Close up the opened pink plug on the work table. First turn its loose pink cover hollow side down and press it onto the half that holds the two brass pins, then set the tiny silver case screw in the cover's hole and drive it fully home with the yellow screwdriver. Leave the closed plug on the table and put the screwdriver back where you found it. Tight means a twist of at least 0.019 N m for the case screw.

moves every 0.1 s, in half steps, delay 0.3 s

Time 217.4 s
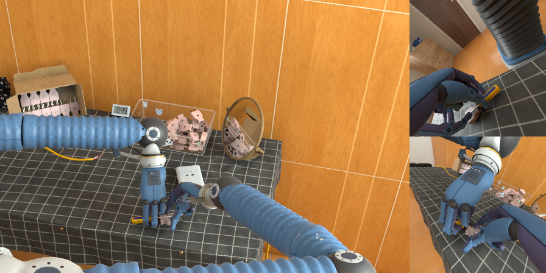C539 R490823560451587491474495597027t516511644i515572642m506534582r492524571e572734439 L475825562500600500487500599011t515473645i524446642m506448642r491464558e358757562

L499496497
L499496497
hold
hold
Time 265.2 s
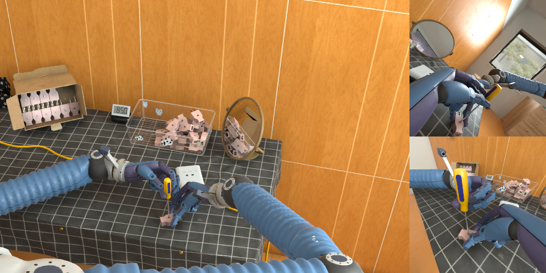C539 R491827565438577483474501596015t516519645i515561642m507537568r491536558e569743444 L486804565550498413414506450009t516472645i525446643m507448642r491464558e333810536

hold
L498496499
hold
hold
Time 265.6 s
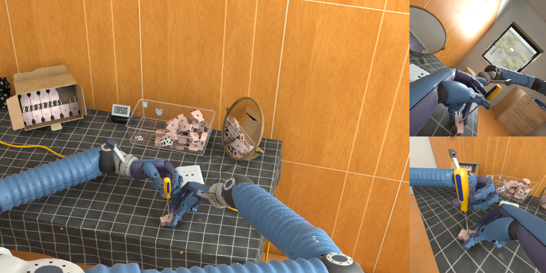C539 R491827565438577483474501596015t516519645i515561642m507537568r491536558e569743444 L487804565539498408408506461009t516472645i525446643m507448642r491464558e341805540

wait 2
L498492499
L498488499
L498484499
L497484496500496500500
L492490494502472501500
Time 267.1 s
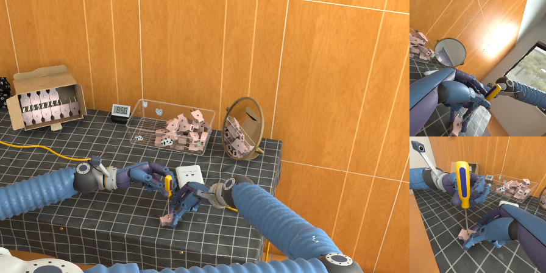C539 R491827565438577483474500596015t516519645i515561642m507537568r491536558e569743444 L486802565578499438438506422010t516472645i525446643m507448642r491464558e318814533

L495502487499454502500e507488510
L498498486500452500500e520542472
L500498482500440500500e543582441
L500498480500426500500
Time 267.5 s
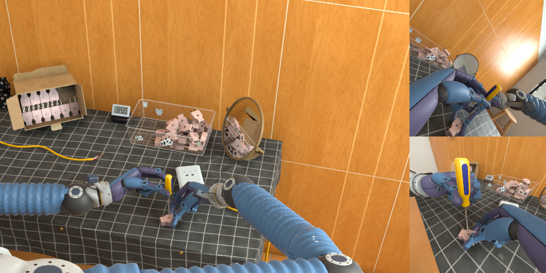C539 R491827565438577483474501596015t516519645i515561642m507537568r491536558e569743444 L486801564595498469469506405010t516472645i525446643m507448642r491464558e308797546

L505496476500420500500
L508496479500422500500e620586413
L508498484498438499500e607562427
L504496491499466497500
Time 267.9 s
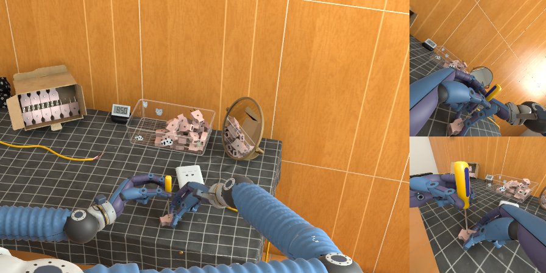C539 R491827565438577483474501596015t516519645i515561642m507537568r491536558e569743444 L486802563599499511511506401010t516472645i525446643m507448642r491464558e315809537

Lt504473496m499509496
hold
R496498498 L497496501
hold
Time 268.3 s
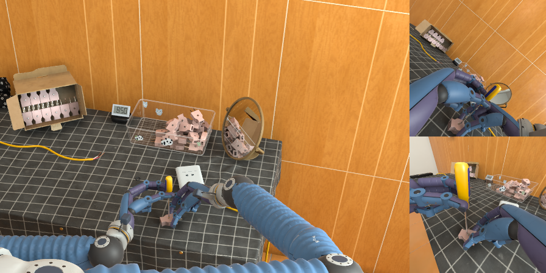C539 R491827565438577483474500596015t516519645i515561642m507537568r491536558e569743444 L486802562586500550550506414010t516472645i525446643m507448642r491464558e333822524

L500496500
hold
hold
R498496499 L497500501
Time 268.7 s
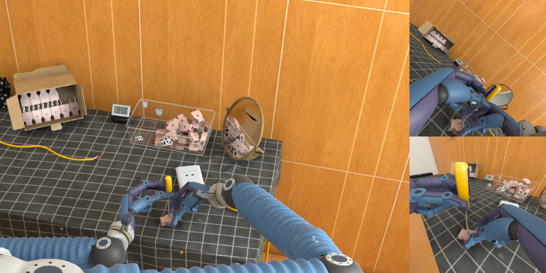C539 R491827565438577483474500596015t516519645i515561642m507537568r491536558e569743444 L486802562586499551551506414010t516472644i525446643m507448642r491464558e333822523

L496502503
L496504503
L497502501
L498502499
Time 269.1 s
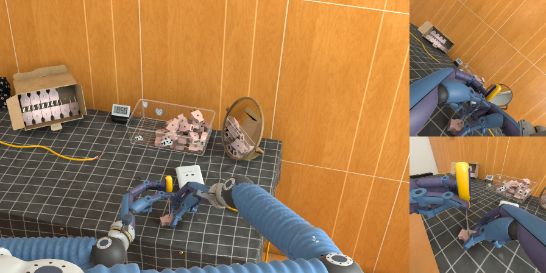C539 R491827565438577483474500596015t516519645i515561642m507537568r491536558e569743444 L486802562586499551551506414010t516472644i525446643m507448642r491464558e334822523

L498502499500502500500
L496502503500516500500
L495502506500530500500e453474535
L493502510500538500500e441462545
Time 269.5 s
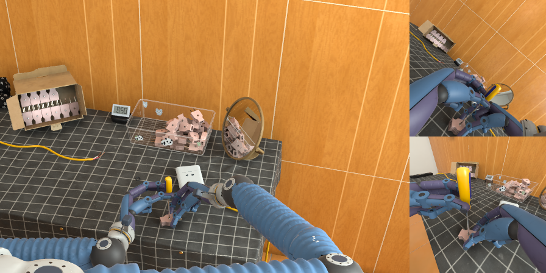C539 R491827565438577483474501596015t516519645i515561642m507537568r491536558e569743444 L486803563586499551551506414010t516472644i525446643m507448642r491464558e333823523

L494502508500540500500t502474498m498510495e441460545
R498498499 L494500508500540500500e445458543
L497502507499540502500e450456541
L496502509499540502500e455454539
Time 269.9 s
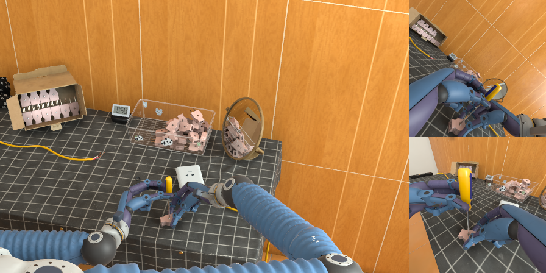C539 R491827565438577483474501596015t516519645i515561642m507537568r491536558e569743444 L486804563592499539539506408010t517471644i525445643m507448642r491464558e325818529

L496502509500542500500e462456535
L496502509500542500500e468462531
L498500508499540502500e477470525
L499500511499540502500e485482513
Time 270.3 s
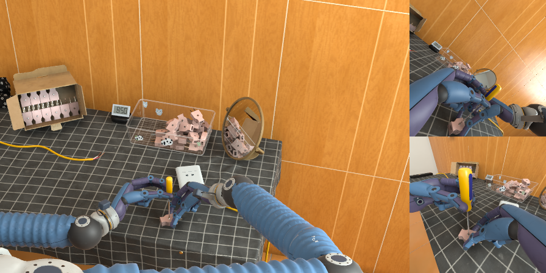C539 R491827565438577483474501596015t516519645i515561642m507537568r491536558e569743444 L486804564600499508508506401009t516471645i525445643m506448642r491464558e315809537

L500500509500540500500e494500499
L500500509500540500500e504522482
L501500507500540500500
L501500507500540500500
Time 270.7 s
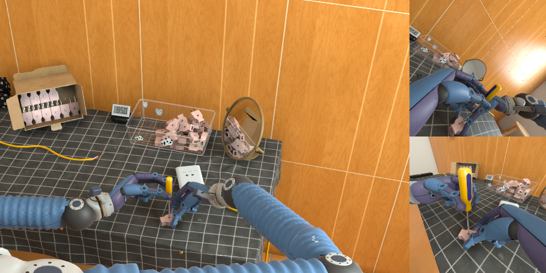C539 R491827565438577483474501596015t516519645i515561642m507537568r491536558e569743444 L486804564598498480480506402009t516471645i525445643m505448642r491464558e309803542

L501502507499540502500
L501502507499540502500e553530476
L504502506500540500500t501474497m500510495
L504500506501540498500
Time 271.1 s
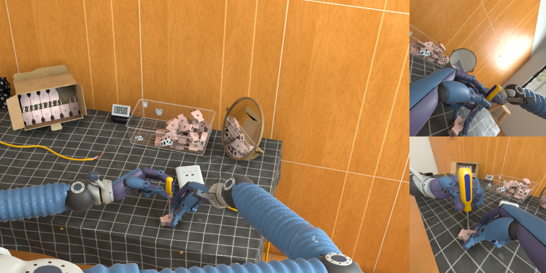C539 R491827565438577483474501596015t516519645i515561642m507537568r491536558e569743444 L487803565588498453453506412009t516471645i525445643m505448642r491464558e312810536

L504500506500540500500
L504500506500540500500e563472525
L507500503502540501500
L507500503502540501500
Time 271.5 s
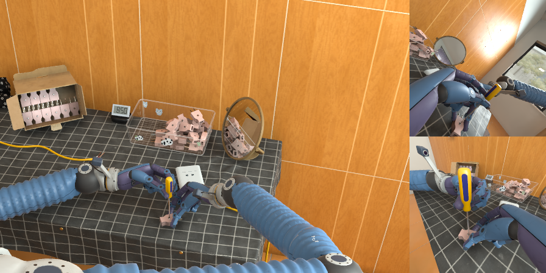C539 R491827565438577483474501596015t516519645i515561642m507537568r491536558e569743444 L487804565571498430430506429009t516471645i525445643m506448642r491464558e323814533

L505500503500538500500
L502500501500524500500
hold
hold
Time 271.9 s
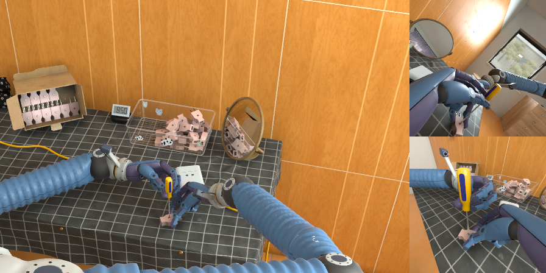C539 R491827565438577483474501596015t516519645i515561642m507537568r491536558e569743444 L487804565549498413413506451009t515471645i525445643m506448642r491464558e336808538

hold
hold
L499496497
L499490497
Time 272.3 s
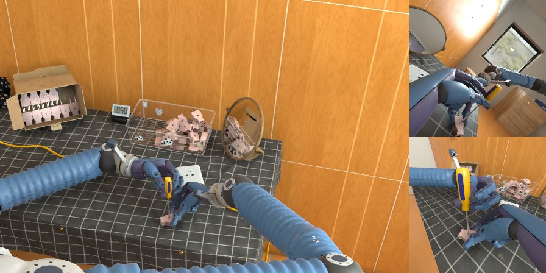C539 R491827565438577483474501596015t516519645i515561642m507537568r491536558e569743444 L487803566539498408408506461009t515471645i525445643m506448642r491464558e341805540

L499488497
L499488497500496500500
L494492495500472500500e453524487
L486496491500446500500e411548467
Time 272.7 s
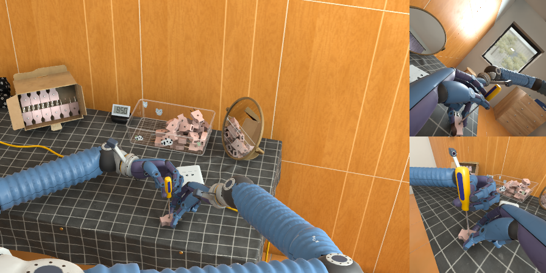C539 R491827565438577483474501596015t516519645i515561642m507537568r491536558e569743444 L487803565539498408408506461009t514471645i525446643m506448643r491464558e341805540

L481498489500438500500e405558453
L485496489500440500500
L488496488500442500500
L491496487500444500500
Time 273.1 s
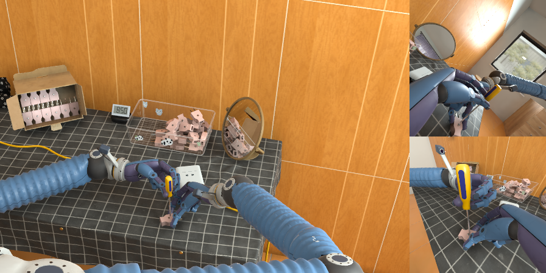C539 R491827565438577483474501596015t516519645i515561642m507537568r491536558e569743444 L487802565561499420421506440009t514471645i525446643m506448643r491464558e331809538

L493492486501448498500e443422564
L491492487502452496500e465406574
L492498489501452498500e490442544
L493500486500454500500e510498502
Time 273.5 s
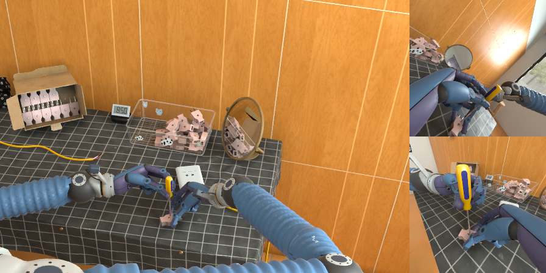C539 R491827565438577483474500596015t516519645i515561642m507537568r491536558e569743444 L487802565587499451451506413009t514471645i525446643m506448643r491464558e313811536

L497498483499448502500e527554462
L500498482500434500500e552588436
L501498478500422500500e584600420
L504496478498420499500e607594413
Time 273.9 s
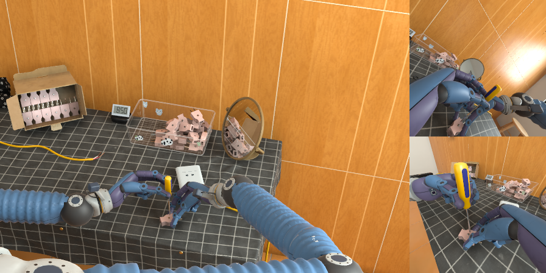C539 R491827565438577483473501596015t516519645i515561642m507537568r491536558e569743444 L486802564599499483484507402009t514471645i525446643m506448643r491464558e309798545

L508496479499424497500t504474496e620580413
L506496487501446498500
L503498495501474498500
hold
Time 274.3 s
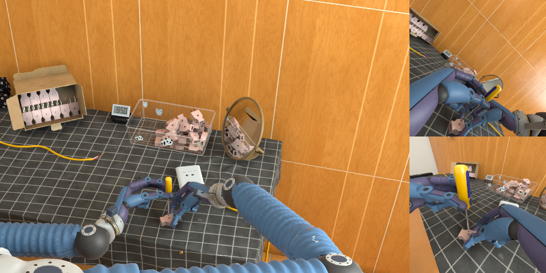C539 R491827565438577483474500596015t516519645i515561642m507537568r491536558e569743444 L486802563593500536535506407009t514471645i525446643m506448643r491464558e322816531

L497498501
hold
hold
hold
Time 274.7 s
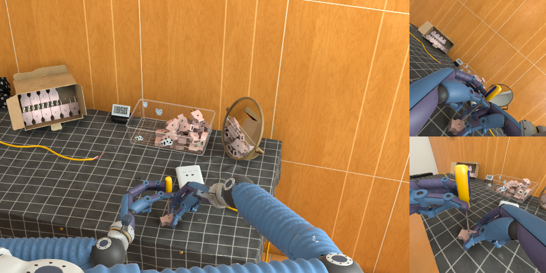C539 R491827565438577483474501596015t516519645i515561642m507537568r491536558e569743444 L486802563586499551551506414010t515472644i525446643m506448643r491464558e333822523

L498496499
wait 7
Rt499510500i501491497r500498500
hold
hold
Rr500499501
Rr500499501
Rr500499501
hold
hold
hold
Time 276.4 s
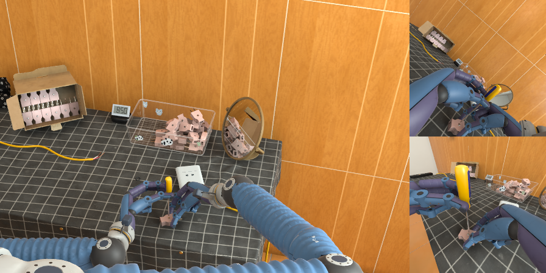C539 R491827565438577483474501596015t517519645i515561642m507537568r491532559e569743444 L486803563586499551551506414010t515472644i525446643m506448643r491464558e334823523

Lt505474498m500510494r500503501
hold
Lr500503501
Lt503474497i495517493r500503501
Lr500503501
Lr500503502
hold
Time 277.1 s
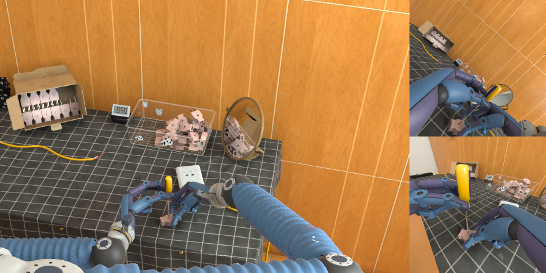C539 R491827565438577483474501596015t517519645i515561642m507537568r491532559e569743444 L486803563586499551551506414010t516472645i525446643m507448642r491467559e334823523

hold
hold
L498496499503500499500
L498496499504500500500
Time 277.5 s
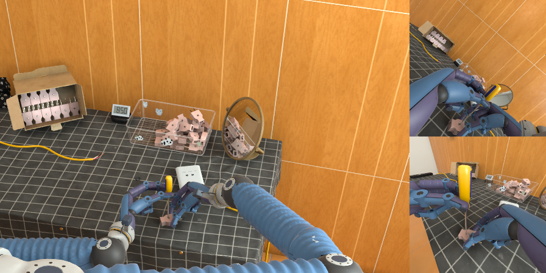C539 R491827565438577483474501596015t517519645i515561642m507537568r491532559e569743444 L486803563586499551551506414010t515472644i523445643m507449642r491471561e334823523

L498498499505500498500
L498498499505500498500
hold
L498496499503500499500
hold
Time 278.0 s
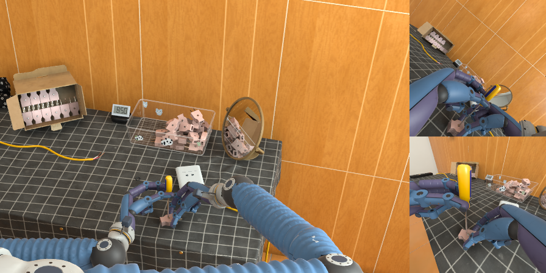C539 R491827565438577483474500596015t517519645i515561642m507537568r491532559e569743444 L486802563586497551551508415010t515472644i523445643m507449642r491471561e333823523

hold
hold
L499498502
L499500502503500499500
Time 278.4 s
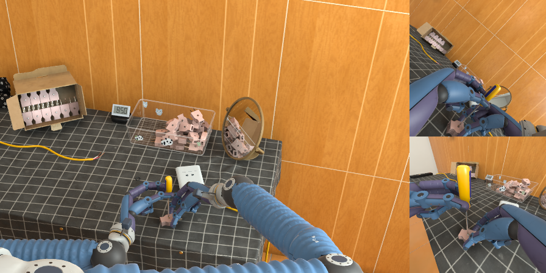C539 R491827565438577483474501596015t517519645i515561642m507537568r491532559e569743444 L486803563586495551552510415010t515472644i523445643m507449642r491471561e333823523

hold
L498500499
L498500499
L498502499500504500500
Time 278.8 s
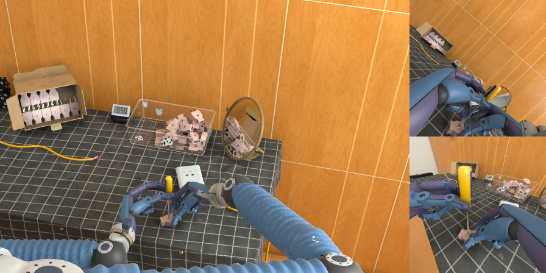C539 R491827565438577483474501596015t517519645i515561642m507537568r491532559e569743444 L486803563586495551552510415010t515472644i523445643m507449642r491471561e333823523

L496502503500516500500
L495500506500530500500e452472537
L493500510500538500500e442460548
L493500510500540500500e443458546
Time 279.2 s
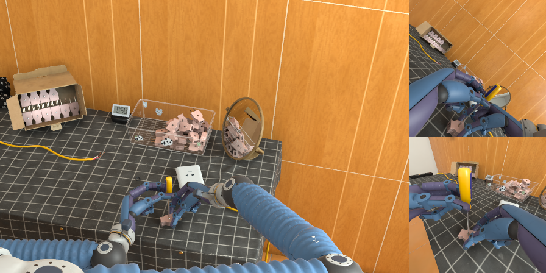C539 R491827565438577483474500596015t517519645i515561642m507537568r491532559e569743444 L486804563587494549550510414010t516472644i523445643m507448642r491471561e333823523

L496500509499540502500e447458543
L497500507499540502500e452456541
L496500509500542500500e458456538
L497500512500542500500
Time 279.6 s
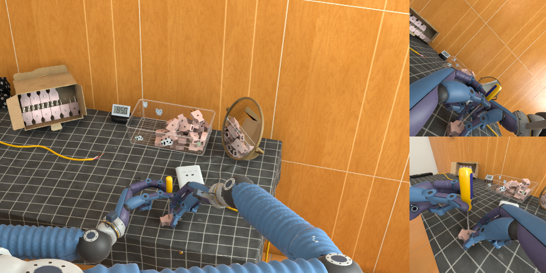C539 R491827565438577483474501596015t517519645i515561642m507537568r491532559e569743444 L486804564597494525526510404009t517472644i523445643m507448642r491471561e322816531

L498500510500540500500
L498498508500540500500
L500498509500540500500
L500498509500540500500
